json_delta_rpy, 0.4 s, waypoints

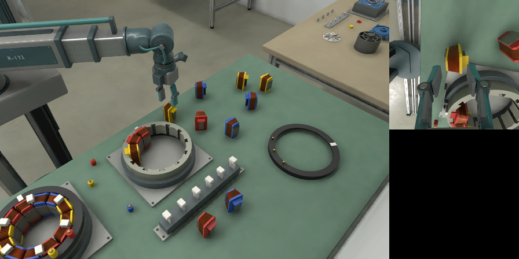R 432 447 98, 0 -1 -100, 97 23 0, 41. Base. Camera 1066 -15 767, -51 47 -73, 69 73 -1

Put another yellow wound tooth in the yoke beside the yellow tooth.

{"arm": {"position": {"x": -0.1, "y": 0.1, "z": -24.4}, "rotation": {"roll": 0.2, "pitch": 0.1, "yaw": 0.0}}, "base": {"forward": 0.0, "left": 0.2, "turn_left": 0.0}}
